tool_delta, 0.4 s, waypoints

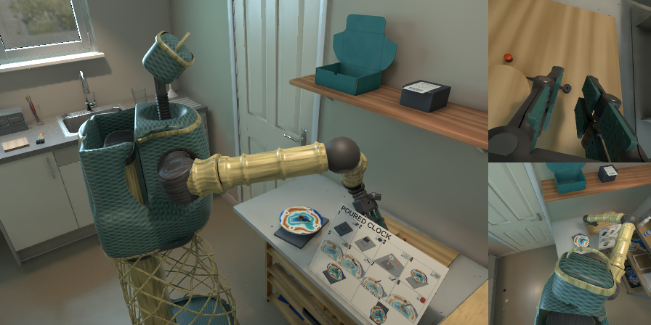R 532 977 1134, 40 70 -59, -83 1 -55, 27. Base. Camera 1060, -2 49 87, 100 4 0

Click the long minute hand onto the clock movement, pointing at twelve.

R500503558501500500500 B500500500
